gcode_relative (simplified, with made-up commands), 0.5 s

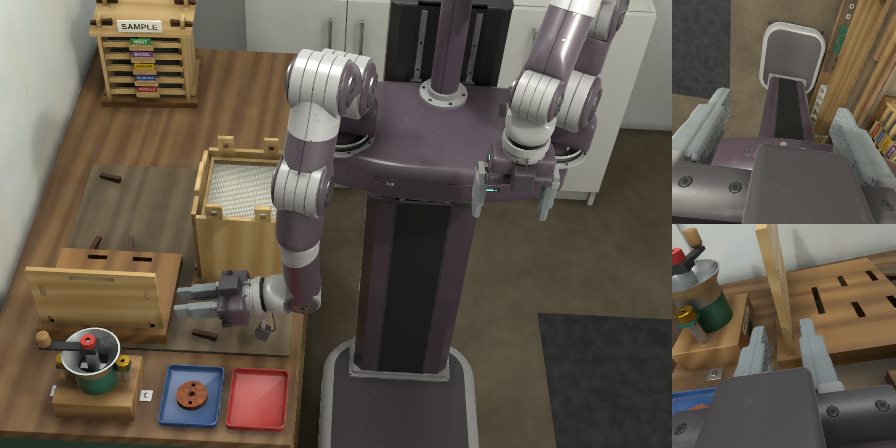R 260 -458 112, 1 -98 -21, -100 -1 0, 30. L 273 87 413, 0 0 -100, 0 -100 0, 94. Base. Camera 1325 -184 1457, -69 0 -72, -4 100 3

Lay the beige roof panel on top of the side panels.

T1 G91 G1 X1.6 Y-41.6 Z-9.2
T2 G91 G1 X0.1 Y-0.6 Z0.0
